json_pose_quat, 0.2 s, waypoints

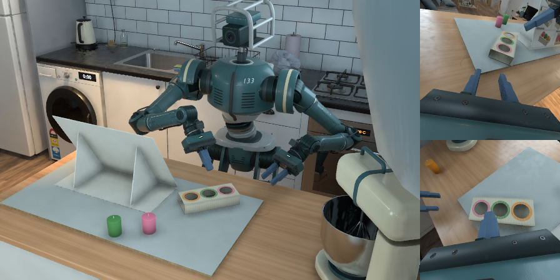R 513 39 127, 39 57 -73, 83 -56 1, 0. L 417 234 69, 72 -54 -44, -60 -80 1, 40. Base. Camera 1805 515 869, -85 -31 -42, -35 94 1
{"right": {"position": [0.513, 0.039, 0.127], "rotation": [0.169, -0.818, -0.440, -0.330], "gripper": 0.000}, "left": {"position": [0.417, 0.234, 0.069], "rotation": [0.171, 0.806, -0.264, 0.501], "gripper": 0.040}, "base": [0.000, 0.000, 0.000]}

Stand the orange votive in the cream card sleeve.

{"right": {"position": [0.478, 0.012, 0.139], "rotation": [0.188, -0.813, -0.397, -0.382]}, "left": {"position": [0.412, 0.288, 0.074], "rotation": [0.139, 0.830, -0.210, 0.498], "gripper": 0.047}}
